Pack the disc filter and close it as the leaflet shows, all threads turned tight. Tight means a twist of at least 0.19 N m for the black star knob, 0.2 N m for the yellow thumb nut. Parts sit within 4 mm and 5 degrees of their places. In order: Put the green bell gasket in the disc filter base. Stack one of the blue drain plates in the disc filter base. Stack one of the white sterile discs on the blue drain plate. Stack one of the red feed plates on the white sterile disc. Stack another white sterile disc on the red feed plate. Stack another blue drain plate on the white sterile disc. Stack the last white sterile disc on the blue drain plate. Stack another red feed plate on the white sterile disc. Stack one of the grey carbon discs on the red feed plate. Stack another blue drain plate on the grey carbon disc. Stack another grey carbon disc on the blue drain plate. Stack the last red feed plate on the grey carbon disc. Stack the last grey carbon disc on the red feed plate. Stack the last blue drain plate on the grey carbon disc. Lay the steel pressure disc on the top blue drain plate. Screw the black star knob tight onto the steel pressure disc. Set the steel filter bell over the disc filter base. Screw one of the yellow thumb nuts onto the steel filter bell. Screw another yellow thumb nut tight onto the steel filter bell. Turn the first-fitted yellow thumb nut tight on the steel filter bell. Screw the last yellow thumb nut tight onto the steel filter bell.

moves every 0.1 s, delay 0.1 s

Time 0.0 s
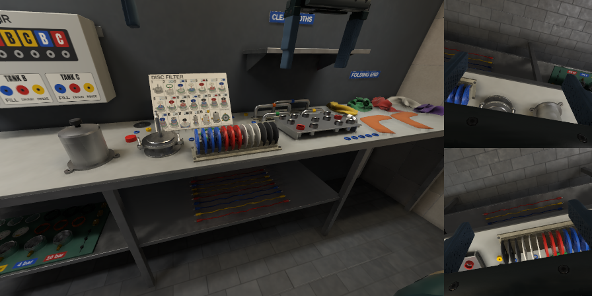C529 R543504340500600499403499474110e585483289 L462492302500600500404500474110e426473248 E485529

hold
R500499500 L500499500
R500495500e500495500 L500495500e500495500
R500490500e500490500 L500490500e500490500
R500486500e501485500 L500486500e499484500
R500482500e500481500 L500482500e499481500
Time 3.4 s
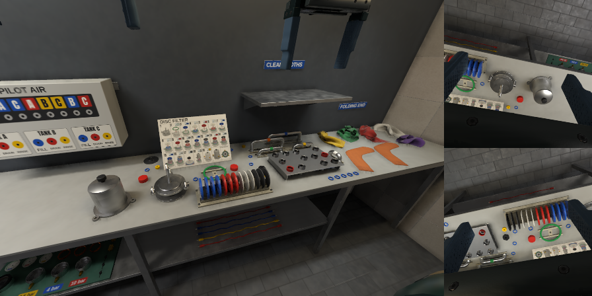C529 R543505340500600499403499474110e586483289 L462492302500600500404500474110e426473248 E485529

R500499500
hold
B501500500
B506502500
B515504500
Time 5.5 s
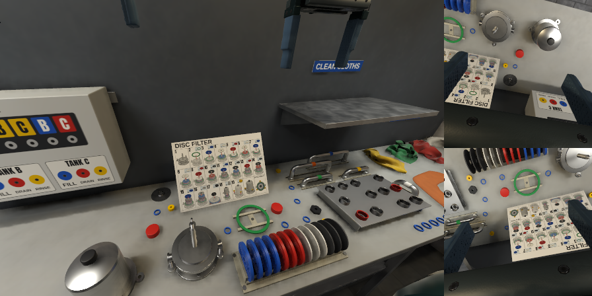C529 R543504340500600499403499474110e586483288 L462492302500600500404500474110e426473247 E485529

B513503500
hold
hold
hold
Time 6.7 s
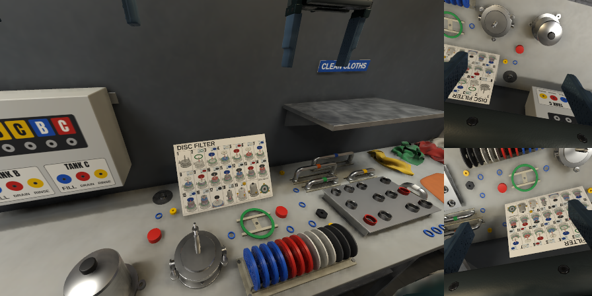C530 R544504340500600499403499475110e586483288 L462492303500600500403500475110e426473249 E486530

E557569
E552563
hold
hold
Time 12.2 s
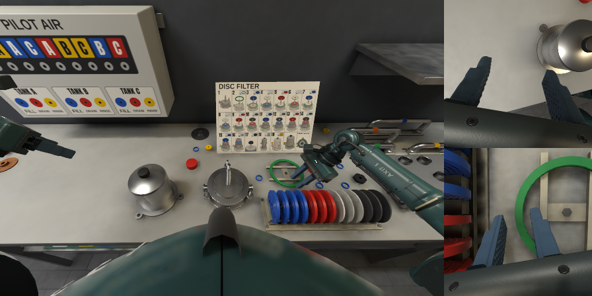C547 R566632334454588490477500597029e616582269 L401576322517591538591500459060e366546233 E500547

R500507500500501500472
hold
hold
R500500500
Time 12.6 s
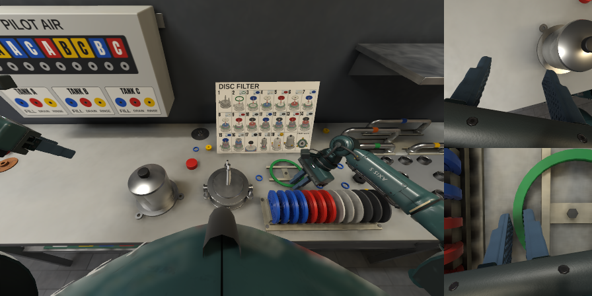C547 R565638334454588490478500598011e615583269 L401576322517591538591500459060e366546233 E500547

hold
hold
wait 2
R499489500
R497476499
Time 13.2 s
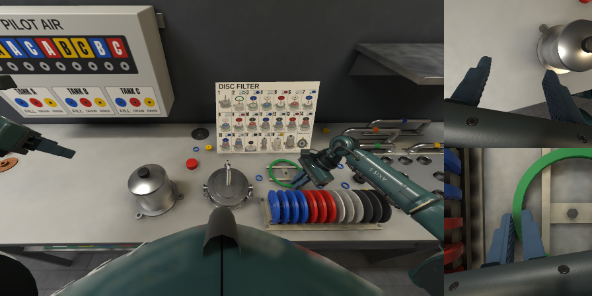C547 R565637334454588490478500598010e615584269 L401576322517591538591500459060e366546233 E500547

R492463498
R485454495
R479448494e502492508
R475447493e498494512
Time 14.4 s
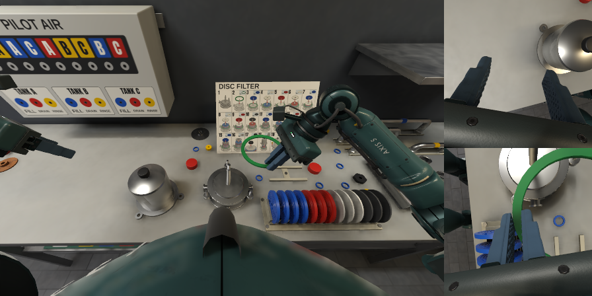C547 R529593322454588494487500599010e608579284 L401576322517591538591500459060e366546233 E500547

R444501484500507500500e463515521
R450501486501507500500e463513518 L500500500
R463501489500505500500
R477500494500503501500
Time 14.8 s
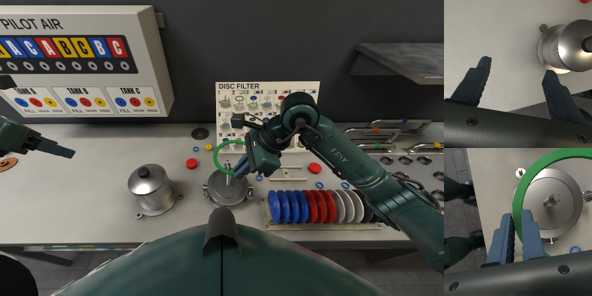C547 R507593316454589499496500600010e593584293 L401576322517591538591500459060e367546233 E500547

R490500498
R497500499
hold
hold
R502510499
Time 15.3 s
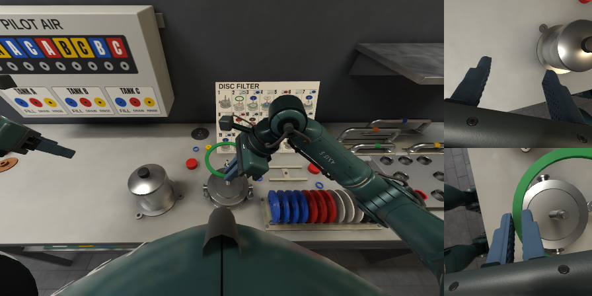C547 R503593314453588499498500600010e589585295 L401576322517591538591500459060e366546233 E500547

R504522498
R503534498
R502542499
R501546499
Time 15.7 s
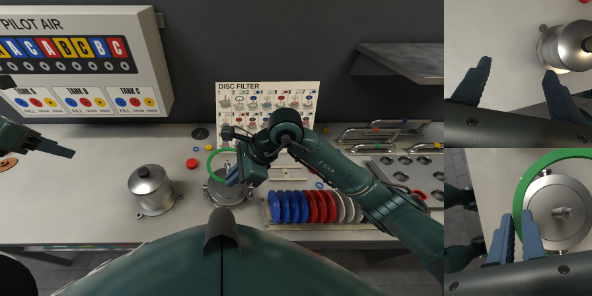C547 R504601314453588499498500600010e591588290 L401576322517591538591500459060e366546233 E500547

R501545500
R501539500
R501530500
R501520500
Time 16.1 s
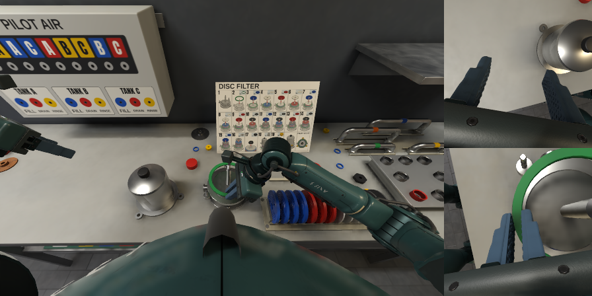C547 R504620314453588499498500600010e594593282 L401576322517591538591500459060e366546233 E500547

R500511500500500499510
R500504500500500499507
hold
hold
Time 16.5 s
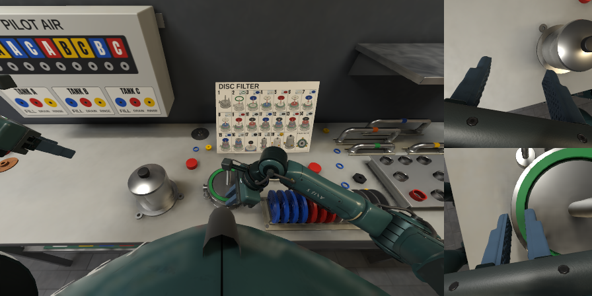C547 R504625313453588499498500600019e594595281 L401575322517591539591500459060e366546234 E500547

hold
hold
hold
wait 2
Re503497503
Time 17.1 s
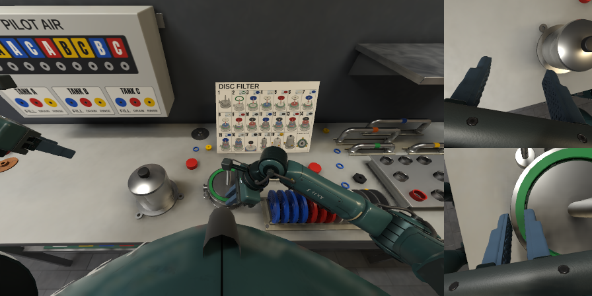C547 R504625313453588499498500600016e594595280 L401576322517591538591500459060e366546233 E500547

R499501503e510485511
Re514475518
Re515470520
R499501503501501500500e513469520
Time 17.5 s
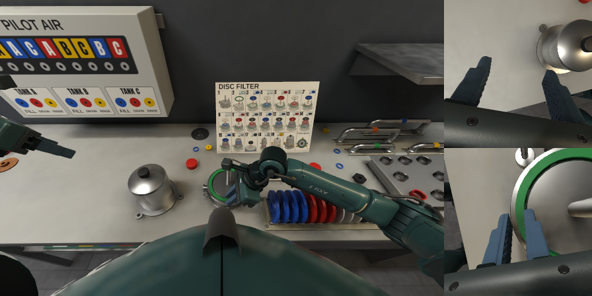C547 R504625313453588499498500600016e597589285 L401575322517591539591500459060e366546234 E500547

Re514461525
Re510462523
Re505468519
R499500503501500501500e503466518
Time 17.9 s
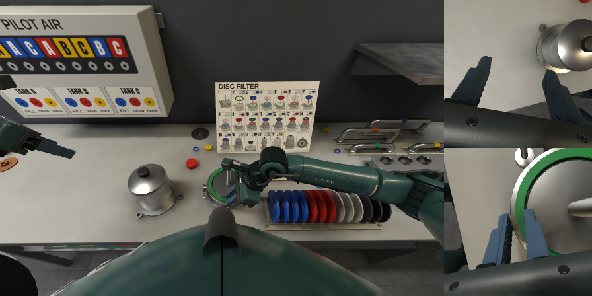C547 R504625313454589499498500600016e602576293 L401575322517591538591500459060e366546234 E500547

Re500467517
Re497466517
R498500504e495468516
Re492467516
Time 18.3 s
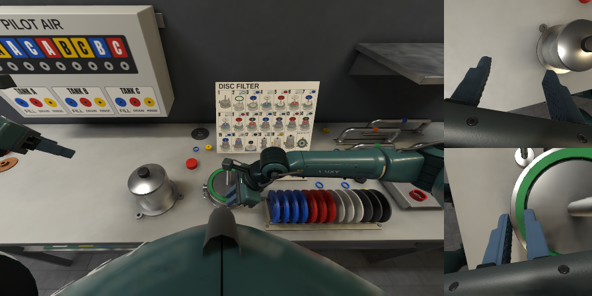C547 R504625313453588499498500600016e602562300 L401575322517591539591500459060e366546234 E500547

Re491466515
Re488467514
Re492477509
hold
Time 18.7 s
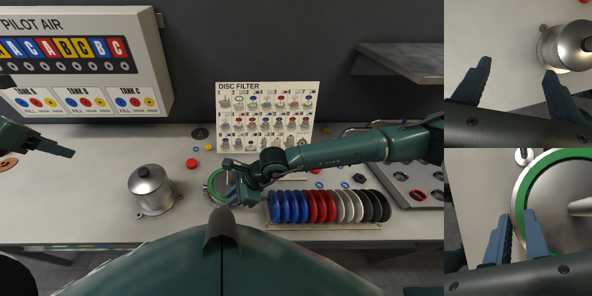C547 R504626313453588499499500600015e599548306 L401575322517591539591500459060e366546234 E500547

hold
R498499504
R499494504
R500486504
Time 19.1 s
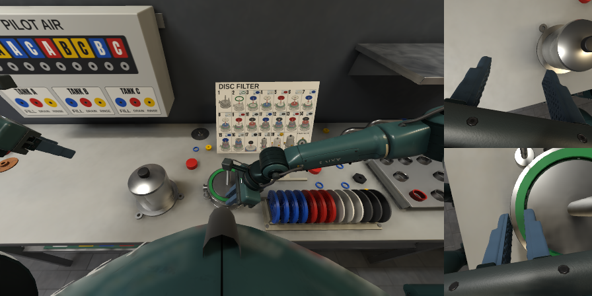C547 R504625313453589499499500600016e598546307 L401576322517591538591500459060e366546233 E500547

R505477500500500498500
R510471498500500496540
R518473497500500490540e502473498
R526480496500500483540e496469501
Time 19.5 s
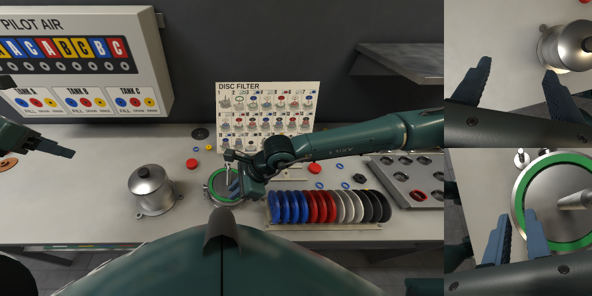C547 R507615314457590500499500600021e601540305 L401576322517591538591500459060e366546233 E500547

R531488494500500477540
R536492493500500473540
R538494492499500471540
R538493493499500472540
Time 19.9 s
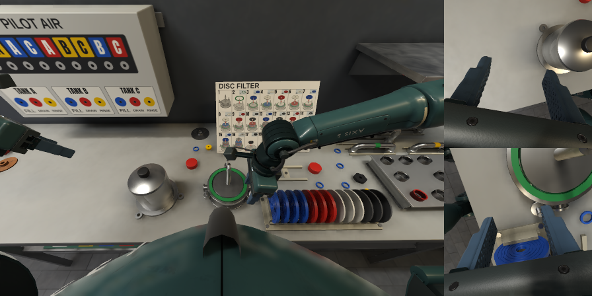C547 R521610311490600500498499600057e597528306 L401575322517591538591500459060e366546233 E500547

R536493494500501473540
R533494494500501475539
R524496495500500481500e481488506
R516497497500500488500
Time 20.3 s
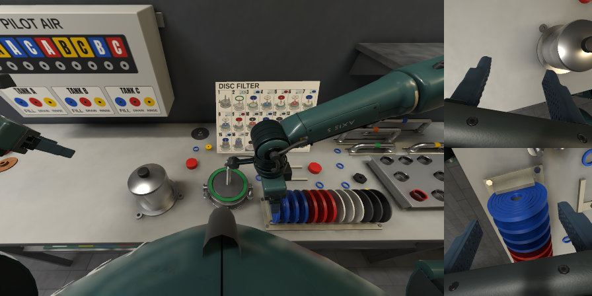C547 R536607309527596500499500600093e589520309 L401575322517591538591500459060e366546233 E500547

R508498499500500494500
hold
hold
hold
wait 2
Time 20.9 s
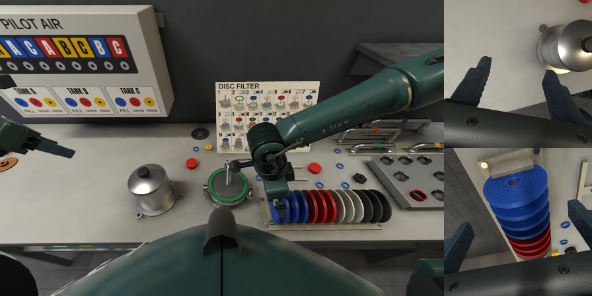C547 R539607308534594501499500600109e586518310 L401575322517591538591500459060e366546233 E500547

R500501500
hold
R500501499
hold
hold
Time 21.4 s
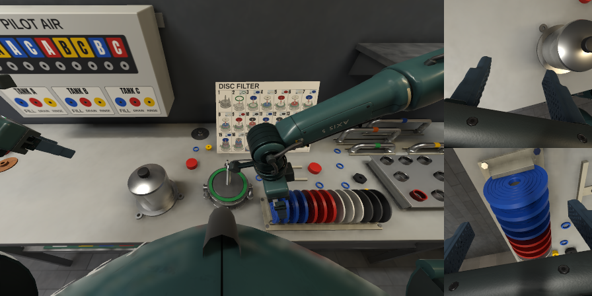C547 R539607308534594501499500600109e586519310 L401575322517591538591500459060e366546233 E500547

R500507500
R501516500
R502528501
R502536501
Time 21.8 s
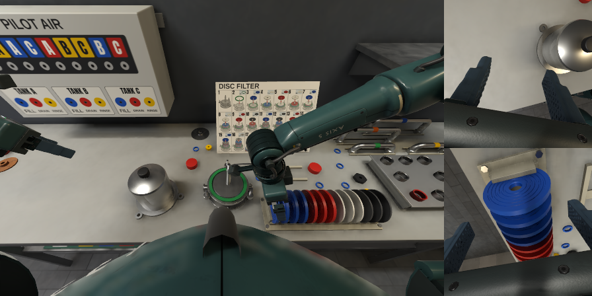C547 R539612308534594501499500600109e585521311 L401575322517591538591500459060e366546233 E500547

R502538500
R501533500
R501523500
R501513500500500500460
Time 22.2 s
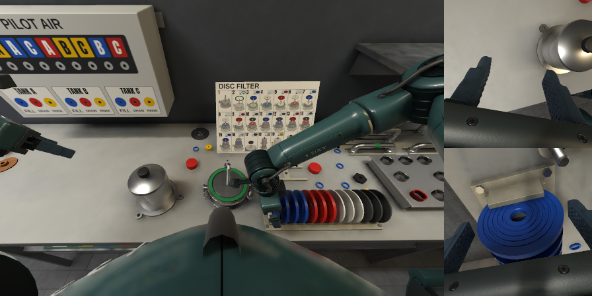C547 R540625308534594501499500600109e583531314 L401575322517591538591500459060e366546233 E500547

R500505500500500500460
R500501500500500500460
R500500500500500500460
R500500500500500500490
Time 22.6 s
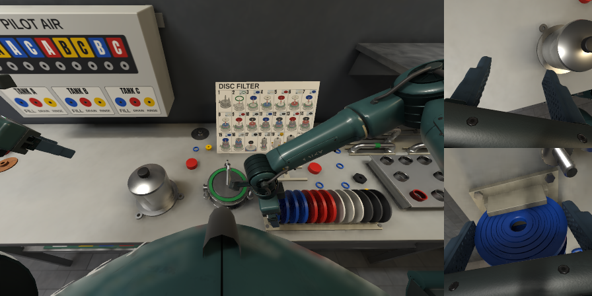C547 R540629308534594500499500600097e582533314 L401575322517591538591500459060e366546233 E500547

R500500500500500500490
R500500500500500500490
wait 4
R500492500e500492499
R500482500e501483498
R499466500e506475495
R499452500500500501500
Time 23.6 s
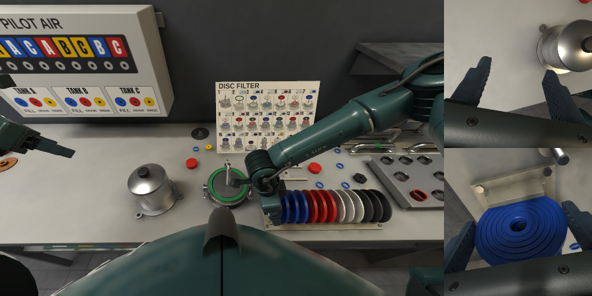C547 R540624308534594500499500600097e582530314 L401575322517591538591500459060e366547233 E500547

R498448501500500503500
R495450503500500506500
R488462506500500513500
R482475510500500521500
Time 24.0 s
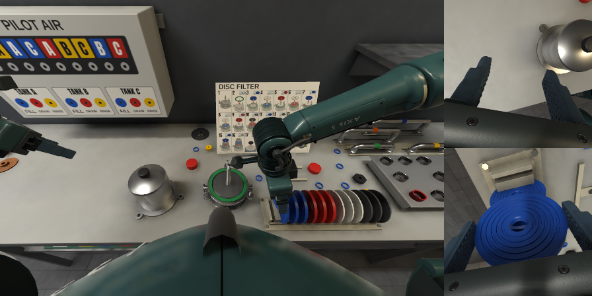C547 R539605309530595501499500600097e589518308 L401576322517591538591500459060e366546233 E500547

R479483512500500526500
R477486514500499528500
R476489514500499529500
R476490514500500529500
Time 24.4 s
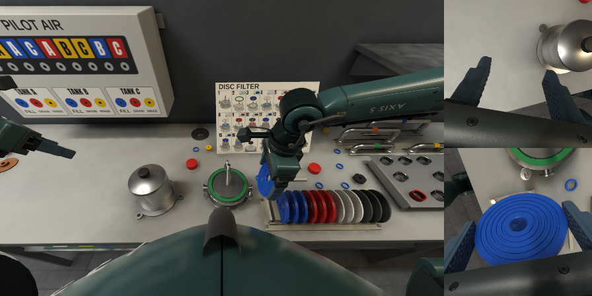C547 R528595314490599500498500600097e604520300 L401576322518591538591500459060e366547233 E500547

R477492513500500529500e524521482
R477495514500500529500
R476498514500500530500
R477500513500500529500
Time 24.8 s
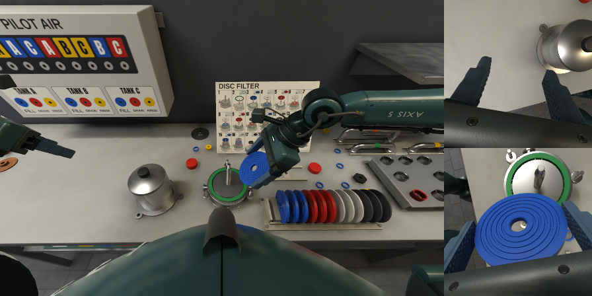C547 R518592320449586499498500600097e614529293 L401575322518591538591500459060e366546233 E500547

R477502513500500529500
R477505513500500529500
R479508513500499528500
R481509512500500526500
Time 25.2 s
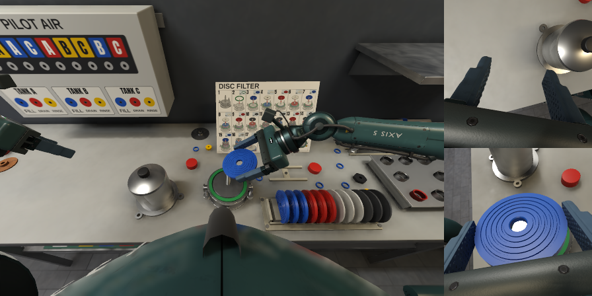C547 R508593326418557498498500600097e618544290 L401575322517591538591500459060e366546233 E500547

R486507508501500519500
R491505505501500512500
R495502502
R498501500500500502500
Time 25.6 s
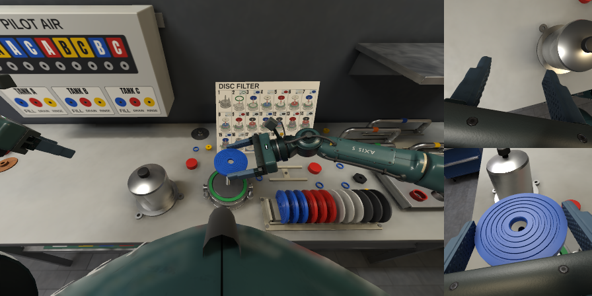C547 R503596329406535499499500600097e615561288 L401575322517591538591500459060e366546233 E500547

hold
hold
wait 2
R499503500
R499508500
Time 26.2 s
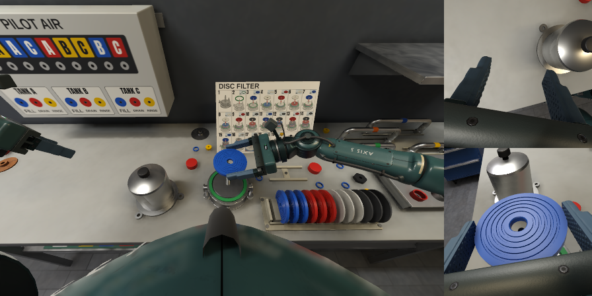C547 R503596329406534499499500600097e615562287 L401575322517591538591500459060e366546233 E500547

R498517500
R498525500
R499534500
R500539500
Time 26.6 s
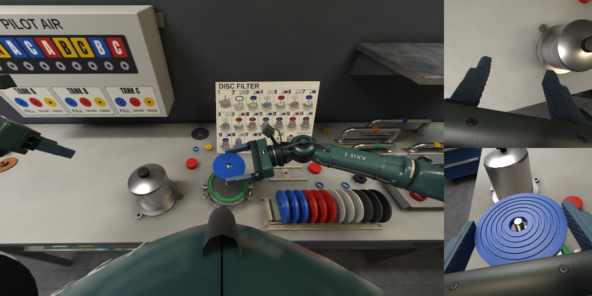C547 R502602329406534499498500600097e614566287 L401575322517591538591500459060e366546233 E500547

R501540500
R500539500e490518498
R500530500e492513499
R500519500500500499511
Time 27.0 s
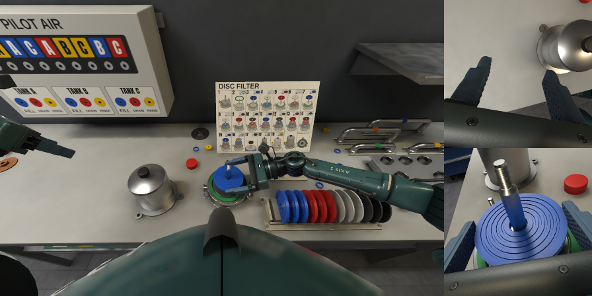C547 R502619329406534499499500600097e609575286 L401575322517591538591500459060e366546233 E500547

R500508500
R500503500
hold
hold
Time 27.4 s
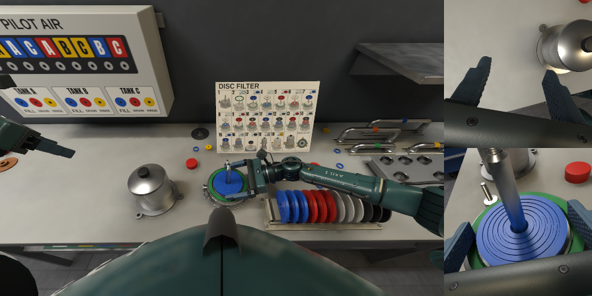C547 R502624329406535499498500600108e608577286 L401575322517591538591500459060e366546233 E500547

hold
R508492500
R518484499500500499500
R531478498500500494500
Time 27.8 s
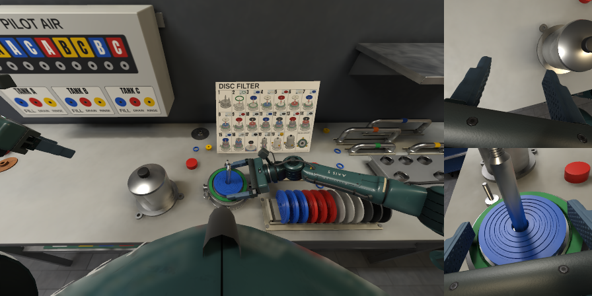C547 R504622329406535499498500600108e609576285 L401575322518591538591500459060e367546233 E500547

R540478494500500488500
R547483490500500479500
R550490487500500473500
R552493486500500470500
